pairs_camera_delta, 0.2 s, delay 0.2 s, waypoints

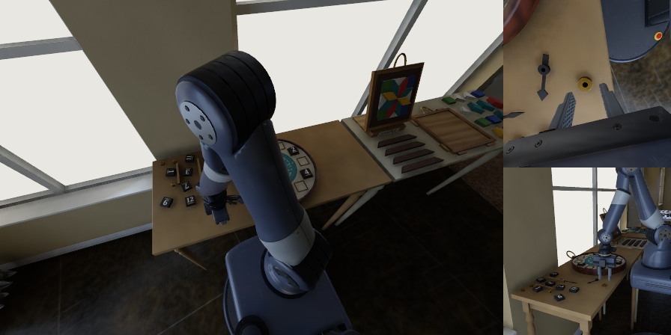R -114 185 711, 0 59 81, 35 76 -55, 42. Base. Camera 734, 0 -58 -81

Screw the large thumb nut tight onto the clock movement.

position x=+0 y=+11 z=+23 rotation rx=-0.1 ry=-0.1 rz=+0.1 | base forward=+0 left=+0 turn_left=+0.0
